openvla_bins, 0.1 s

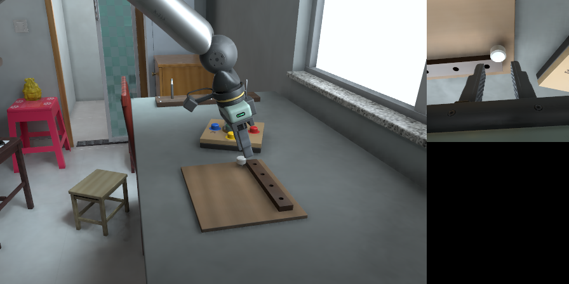R 71 14 807, 28 85 44, -23 -39 89, 34. Base. Camera 383, 1 -92 -39

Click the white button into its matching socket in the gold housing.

128 132 129 128 128 128 78 128 128 128
